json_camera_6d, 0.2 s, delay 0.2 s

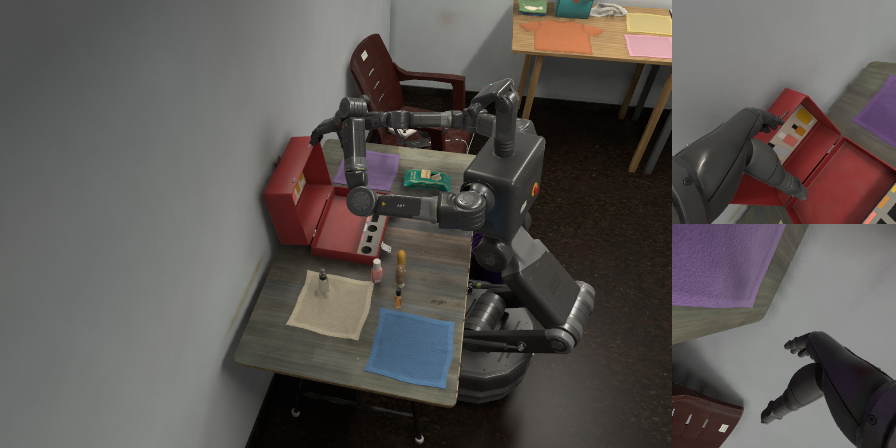R 146 -462 2396, -10 -46 88, -94 33 6, 96, tips 15 -12 123, 21 106 124, 4 106 125, -13 107 122, -28 104 102. L -16 -282 1955, 4 71 71, 83 37 -42, 96, tips 15 12 123, 21 -106 124, 4 -106 125, -13 -107 122, -28 -104 102. Base. Camera 2257, -4 -71 -71
{"right": {"position": [0.146, -0.462, 2.396], "rotation": [0.326, 0.824, 0.463, -0.940, 0.335, 0.065], "gripper": 0.096, "thumb": [0.015, -0.012, 0.123], "index": [0.021, 0.106, 0.124], "middle": [0.004, 0.106, 0.125], "ring": [-0.013, 0.107, 0.122], "little": [-0.028, 0.104, 0.102]}, "left": {"position": [-0.016, -0.282, 1.955], "rotation": [0.557, -0.602, 0.573, 0.830, 0.370, -0.418], "gripper": 0.096, "thumb": [0.015, 0.012, 0.123], "index": [0.021, -0.106, 0.124], "middle": [0.004, -0.106, 0.125], "ring": [-0.013, -0.107, 0.122], "little": [-0.028, -0.104, 0.102]}, "base": [0.000, 0.000, 0.000]}

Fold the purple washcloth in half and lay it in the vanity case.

{"right": {"position": [0.162, -0.447, 2.405], "rotation": [0.079, 0.993, -0.087, -0.994, 0.085, 0.066], "gripper": 0.096, "thumb": [0.015, -0.012, 0.123], "index": [0.021, 0.106, 0.124], "middle": [0.004, 0.106, 0.125], "ring": [-0.013, 0.107, 0.122], "little": [-0.028, 0.104, 0.102]}, "left": {"position": [-0.016, -0.282, 1.955], "rotation": [0.557, -0.601, 0.573, 0.830, 0.369, -0.419], "gripper": 0.096, "thumb": [0.015, 0.012, 0.123], "index": [0.021, -0.106, 0.124], "middle": [0.004, -0.106, 0.125], "ring": [-0.013, -0.107, 0.122], "little": [-0.028, -0.104, 0.102]}, "base": [0.000, 0.000, 0.000]}
